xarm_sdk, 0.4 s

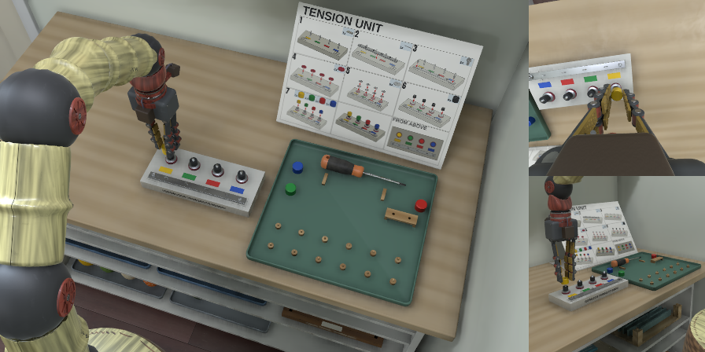R 539 292 93, 0 1 -100, -22 98 1, 24. Camera 35 -401 1153, 44 35 -83, 60 -80 -3
arm.set_servo_cartesian([539.2, 291.6, 93.2, 179.7, 0.0, -167.5])
arm.set_gripper_position(156)

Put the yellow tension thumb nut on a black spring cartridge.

arm.set_servo_cartesian([539.2, 289.5, 92.0, 179.7, 0.0, -167.6])
arm.set_gripper_position(109)
